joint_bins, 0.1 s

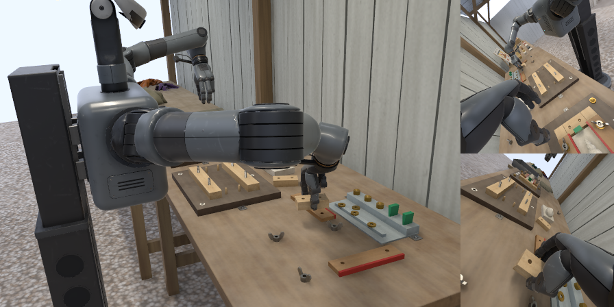R joints 76 83 -82 125 107 -39 -26, 497 -143 72, 0 0 -100, 29 96 0, 34, tips 17 21 123, 26 71 125, 6 71 124, -14 43 56. L joints 61 108 -56 76 143 -104 -94, 416 540 242, 0 0 -100, -1 100 0, 54, tips 16 -11 124, 27 -82 125, 6 -82 125, -13 -40 66. Torso joints 611. Base. Camera -14 -981 542, 31 89 -32, 94 -35 -6

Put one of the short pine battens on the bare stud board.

129 122 127 135 117 130 142 51 128 128 128 128 128 128 128 128 128 128 128 128 128 128 128 128 128 128 128 143 128 128 128 128 128 128 128 128 128 128 128 128 128 128 128 128
